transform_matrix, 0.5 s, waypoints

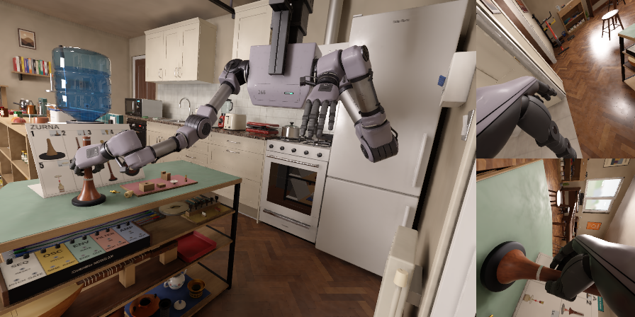R 590 -511 118, -36 -71 -61, 89 -45 0, 23, tips 15 27 124, 22 65 125, 5 65 125, -12 61 122, -31 61 110. L 403 224 341, 0 0 -100, -100 0 0, 96, tips 15 12 123, 26 -105 124, 5 -106 125, -16 -106 122, -40 -102 103. Base. Camera 1084 338 377, -88 -43 -20, -46 89 8
right matrix: 0.273 0.892 -0.360 0.590 0.540 -0.452 -0.710 -0.511 -0.796 -0.001 -0.605 0.118; gripper: 0.023; thumb: 0.015 0.027 0.124; index: 0.022 0.065 0.125; middle: 0.005 0.065 0.125; ring: -0.012 0.061 0.122; little: -0.031 0.061 0.110
left matrix: -0.002 -1.000 0.003 0.403 -1.000 0.002 -0.003 0.224 0.003 -0.003 -1.000 0.341; gripper: 0.096; thumb: 0.015 0.012 0.123; index: 0.026 -0.105 0.124; middle: 0.005 -0.106 0.125; ring: -0.016 -0.106 0.122; little: -0.040 -0.102 0.103
base: 0.000 0.000 0.000

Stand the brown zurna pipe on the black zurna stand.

right matrix: 0.279 0.892 -0.355 0.590 0.542 -0.452 -0.708 -0.510 -0.792 0.005 -0.610 0.119; gripper: 0.041; thumb: 0.015 0.017 0.124; index: 0.023 0.074 0.126; middle: 0.005 0.075 0.125; ring: -0.013 0.075 0.122; little: -0.033 0.074 0.110
